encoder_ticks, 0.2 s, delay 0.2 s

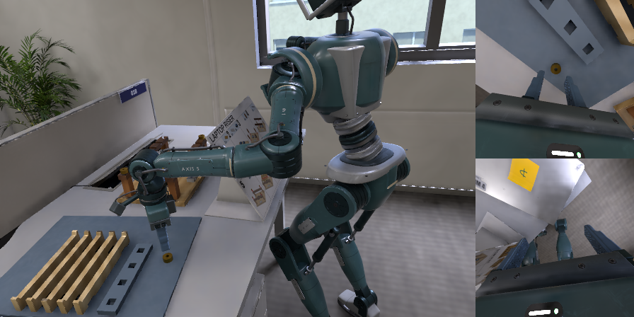R joints 89 44 -80 130 -85 97 -94, 327 -133 209, 0 0 -100, 0 -100 0, 110. L joints 111 136 -107 92 75 -89 29, 66 672 75, 0 0 -100, 95 -32 0, 40. Torso joints 351. Base. Camera -602 930 605, 71 -55 -43, -64 -76 -9
3065,2543,1132,3524,1086,3155,984,110,3309,3596,832,3093,2902,1039,2384,40,351,0,0,2048

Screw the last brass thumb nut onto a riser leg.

3065,2543,1132,3524,1086,3155,984,110,3327,3595,780,3076,2890,1080,2382,40,351,0,0,2048
